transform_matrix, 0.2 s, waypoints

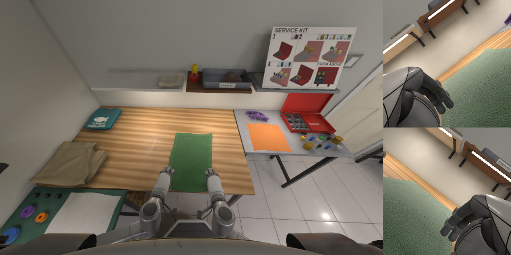R 382 -90 30, 48 3 -88, 88 5 48, 37, tips 14 25 134, 25 78 136, 6 79 136, -11 79 131. L 393 113 30, 47 -6 -88, -87 12 -47, 39, tips 14 -24 134, 25 -79 136, 6 -79 135, -11 -79 131. Base. Head 0 48. Camera 130 0 737, 67 0 -74, 0 -100 0
right matrix: -0.058 0.878 0.476 0.382 0.998 0.051 0.028 -0.090 0.000 0.476 -0.879 0.030; gripper: 0.037; thumb: 0.014 0.025 0.134; index: 0.025 0.078 0.136; middle: 0.006 0.079 0.136; ring: -0.011 0.079 0.131
left matrix: -0.133 -0.873 0.469 0.393 -0.991 0.117 -0.062 0.113 -0.001 -0.473 -0.881 0.030; gripper: 0.039; thumb: 0.014 -0.024 0.134; index: 0.025 -0.079 0.136; middle: 0.006 -0.079 0.135; ring: -0.011 -0.079 0.131
base: 0.000 0.000 0.000
head: -0.002 0.839

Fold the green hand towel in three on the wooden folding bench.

right matrix: -0.058 0.872 0.485 0.369 0.998 0.051 0.028 -0.089 -0.001 0.486 -0.874 0.028; gripper: 0.048; thumb: 0.012 0.014 0.135; middle: 0.006 0.078 0.135
left matrix: -0.132 -0.867 0.481 0.381 -0.991 0.115 -0.066 0.114 0.002 -0.485 -0.874 0.029; gripper: 0.045; thumb: 0.013 -0.017 0.134; middle: 0.006 -0.079 0.136
